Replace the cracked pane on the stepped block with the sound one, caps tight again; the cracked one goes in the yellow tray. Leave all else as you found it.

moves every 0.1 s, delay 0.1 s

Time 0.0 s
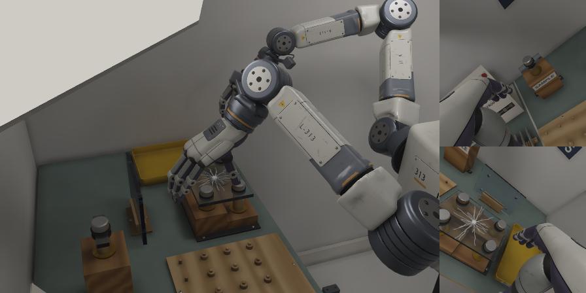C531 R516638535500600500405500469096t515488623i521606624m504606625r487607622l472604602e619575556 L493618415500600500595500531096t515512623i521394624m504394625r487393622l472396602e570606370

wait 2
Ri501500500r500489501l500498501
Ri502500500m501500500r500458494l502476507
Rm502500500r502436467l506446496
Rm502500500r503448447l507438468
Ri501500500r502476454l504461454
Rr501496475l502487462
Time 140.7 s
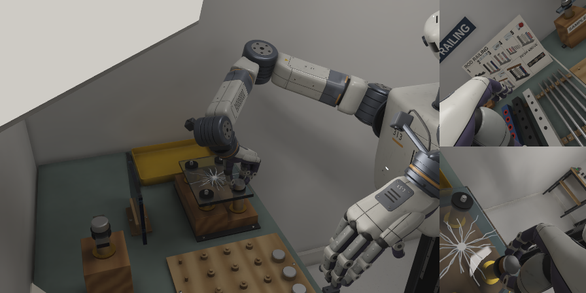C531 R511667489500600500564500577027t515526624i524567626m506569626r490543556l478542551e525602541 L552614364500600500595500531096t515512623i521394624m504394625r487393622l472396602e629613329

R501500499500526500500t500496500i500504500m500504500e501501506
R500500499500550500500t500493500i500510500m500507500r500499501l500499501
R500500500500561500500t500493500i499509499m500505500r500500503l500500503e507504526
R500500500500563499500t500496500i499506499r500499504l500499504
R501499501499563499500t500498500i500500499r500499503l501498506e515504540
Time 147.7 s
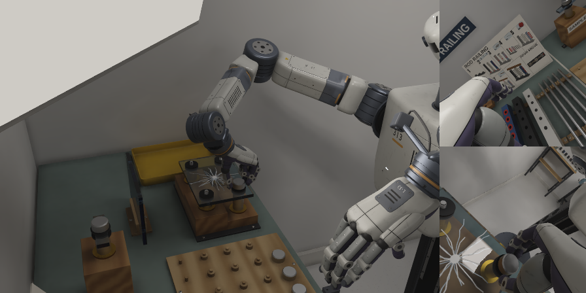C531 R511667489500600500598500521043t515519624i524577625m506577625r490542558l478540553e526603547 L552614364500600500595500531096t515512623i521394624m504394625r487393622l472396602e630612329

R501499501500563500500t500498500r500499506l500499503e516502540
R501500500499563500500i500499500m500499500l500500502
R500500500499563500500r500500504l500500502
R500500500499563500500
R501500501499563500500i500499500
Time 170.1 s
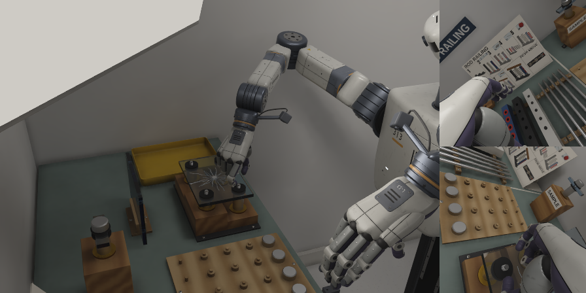C531 R512666489500600500456500410030t516516607i516579608m506543574r490540566l478539559e553608587 L552614364500600500595500531096t515512623i521394624m504394625r487393622l472396602e630612329

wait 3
R501506500
R501513500
R502517500
R501516500e499509502
R501513500e499511502
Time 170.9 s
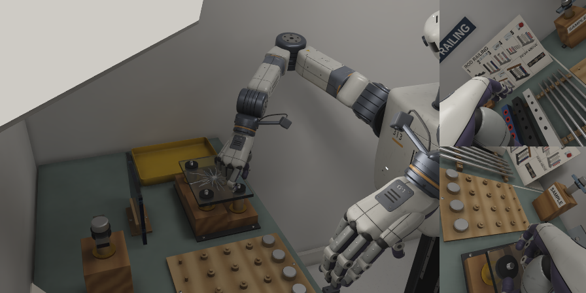C531 R512672489500600500456500410030t516516607i516579608m506543574r490540566l478539559e553610587 L552614364500600500595500531096t515512623i521394624m504394625r487393622l472396602e630612329

R500510500e499511502
Re500505502
hold
Rt499499500
Ri499500500
hold
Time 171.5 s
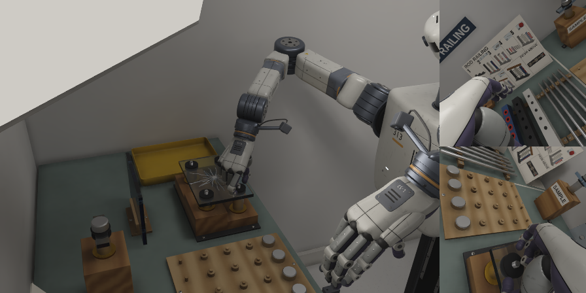C531 R512673489500600500456500410030t516516607i516578607m506543574r490540566l478539559e552613587 L552614364500600500595500531096t515512623i521394624m504394625r487393622l472396602e630612329

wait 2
R500500501t501512500i501488501
hold
Ri502488500
R500501500t500501499i500499499
Rt500498498i501497498m500500498r500500499l501500499
Rt500499498m500500497r500500497l501500497
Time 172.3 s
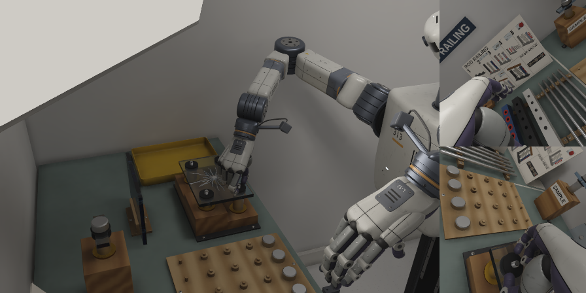C531 R512673489500600500456500410020t516522607i517571608m506544574r490540566l478539559e552613587 L552614364500600500595500531096t515512623i521394624m504394625r487393622l472396602e630612329

R500499500t501501499i501495499m500500497
R500495500m500500497r500500497
R500491500t500503499m500500497r500500497l500500498
R500489500m500500497l500501498
R500488500t499502499m500500497r500501498
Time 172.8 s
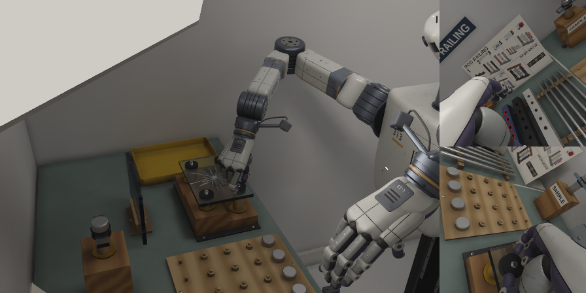C531 R512670489500600500456500410020t517522607i517570608m506544569r490540561l479540555e553612587 L552614364500600500595500531096t515512623i521394624m504394625r487393622l472396602e630612329

R500487500l500501498
R500489500
R500493500m500501499r499501499
hold
hold
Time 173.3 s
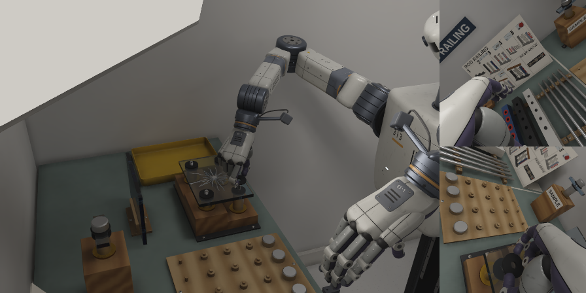C531 R512667489500600500456500410020t517522607i517570608m506545566r490542559l478540553e553611587 L552614364500600500595500531096t515512623i521394624m504394625r487393622l472396602e630612329

hold
R500496493500496500500
R500493484500491500500
R501493466500485500500
R501498451500481499500e464481461
R502501440500478500500
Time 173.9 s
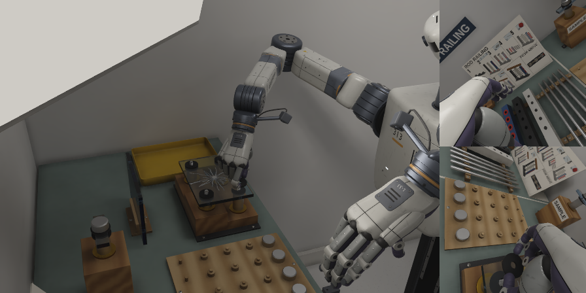C531 R513664478500600500472500404020t517522607i517570608m506545566r490542559l478540553e545607579 L552614365500600500595500531096t515512623i521394624m504394625r487393622l472396602e629612329

R502506439500476500500
R502518445499475500500
R501533454499474500500
R501546467499475500500e474528461
R501551478500477500500e480532467
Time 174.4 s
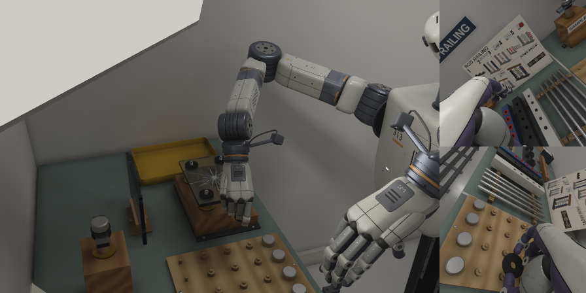C531 R514678453501600500517500401020t517522607i517570608m506545566r490542559l478540553e527611555 L552614364500600500595500531096t515512623i521394624m504394625r487393622l472396602e629612329

R500547488500482500500e487529477
R501539493499487500500
R500530497499493501500
R500524499
R500518500
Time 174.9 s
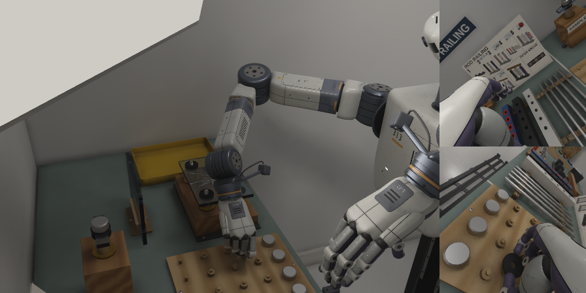C531 R514693450500600500533500405020t517522607i517570608m506545566r490542559l478540553e523622547 L552614364500600500595500531096t515512623i521394624m504394625r487393622l472396602e629612329

R500513500t500501499i500496498
R500507500t500501500i500499500
Rt500499500i500501500
R500501500t499497500i500504500
Rt499495500i500506500
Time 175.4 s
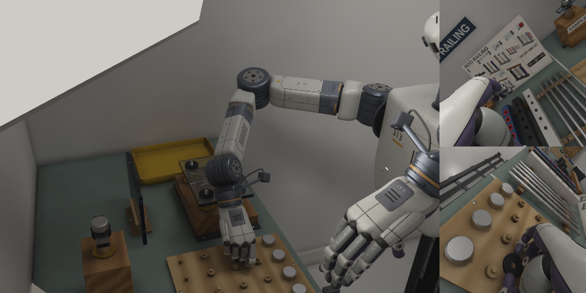C531 R514697450500600500532500405022t517521607i517571608m506545566r490542559l478540553e523624547 L552614364500600500595500531096t515512623i521394624m504394625r487393622l472396602e629612329

Rt499492502i499509500m500499503r500500502l500499502
Rt500496500i499509499m500499505r500500503l500499504
Rt499498500i498507499m500500506r500501503
Rt500500499i499501499m500500505r500500503l501499504
Ri500498500
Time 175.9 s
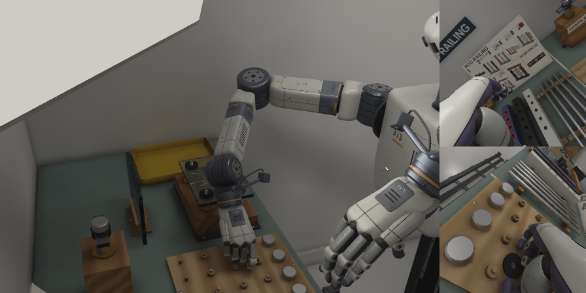C531 R514697450500600500532500405032t516516607i516581607m506544573r490542563l478539558e523624547 L552614364500600500595500531096t515512623i521394624m504394625r487393622l472396602e629612329

Rl501500502
Rr500499501
Rr500499501
hold
Ri500499500r500499501
hold
R500495500r500500501
R500487500
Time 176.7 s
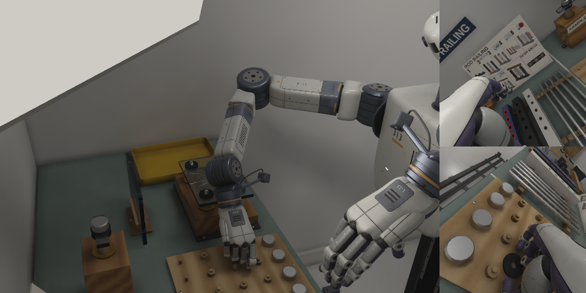C531 R514697450500600500532500405030t516516607i516578607m506544574r490540566l479539559e523624547 L552614364500600500595500531096t515512623i521394624m504394625r487393622l472396602e629612329

R499475502500503500500e502483504
R498464504500508500500
R495454507500513500500
R493448510500518500500
R488448517500522500500e515466522
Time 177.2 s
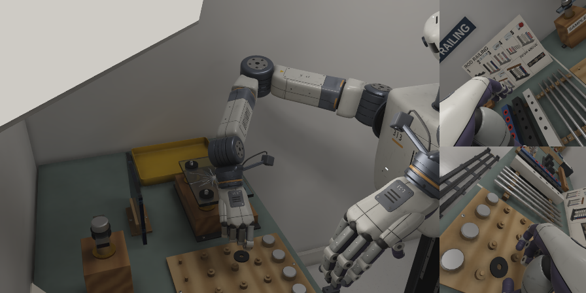C531 R512676453500600500514500401030t516516607i516578607m506544574r490540566l479539560e526613553 L552614364500600500595500531096t515512623i521394624m504394625r487393622l472396602e629613329

R482453525500525499500e519468527
R475465534500526499500
R470480542500525500500
R467493547500524500500
R466500548500522500500e520502529
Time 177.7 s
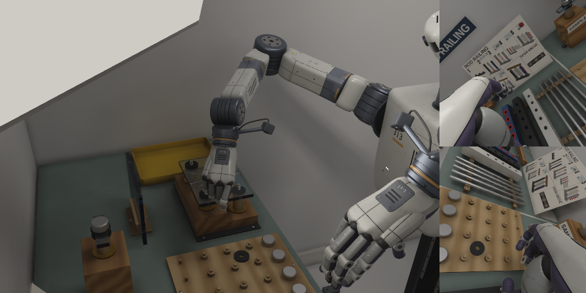C531 R499664471500600499473499404030t516516607i516578607m506544574r490540566l479539560e536605567 L552614364500600500595500531096t515512623i521394624m504394625r487393622l472396602e630612329

R471503542500519500500
R478505531501514500500
R487505518501509500500
R493503508
hold
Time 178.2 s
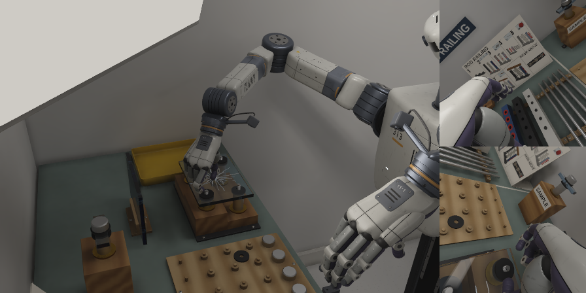C531 R491666482500600500456500410030t516516607i516578607m506544574r490540566l479539560e541606575 L552614364500600500595500531096t515512623i521394624m504394625r487393622l472396602e630612329

hold
hold
R501506499
R501512499
R502516499
R501515500
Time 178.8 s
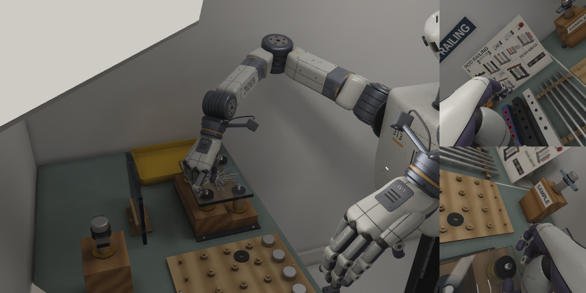C531 R491669482500600500456500410030t516516607i516578607m506544574r490540566l479539560e540608574 L552614364500600500595500531096t515512623i521394624m504394625r487393622l472396602e630612329

R501513500
R500509500
R500505500
hold
R500501500
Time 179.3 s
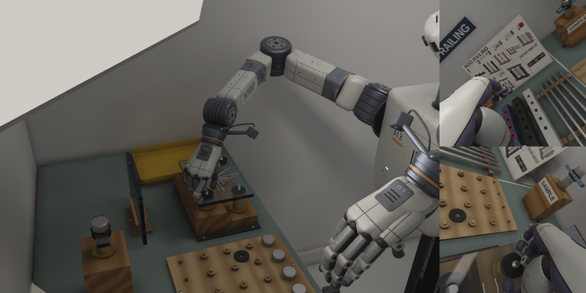C531 R491673482500600500456500410030t516516607i516578607m506544574r490540566l479539560e540609574 L552614364500600500595500531096t515512623i521394624m504394625r487393622l472396602e630612329

Rt502512500i502489501
hold
Ri501489500
Rt500501500i499500500
Rt499498498i500497498m500500499r500500499l500500499
Rm500500497r500500497l500500497
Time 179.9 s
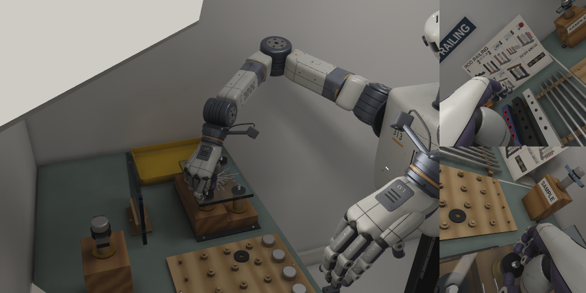C531 R491673482500600500456500410020t517523608i517571608m506544574r490540566l479539560e540609574 L552614364500600500595500531096t515512623i521394624m504394625r487393622l472396602e630612329

R499499500t500501498i501495498
R500495500i500497500m500500497r500500497
R500491500m500500497r500500497l501501498e502495501
R500489500m500500497l501501498e502493500
R500488500i501496499m500500497r500501498l500501498
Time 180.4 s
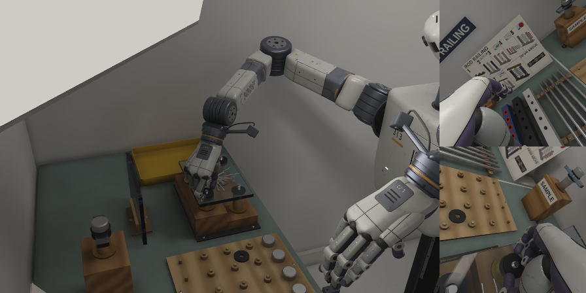C531 R491671482500600500456500410020t517522606i517570608m506544569r490540562l479540556e540608574 L552614364500600500595500531096t515512623i521394624m504394625r487393622l472396602e630612329

R500487500r500501498l500501498
R500489500
R500493500
hold
hold
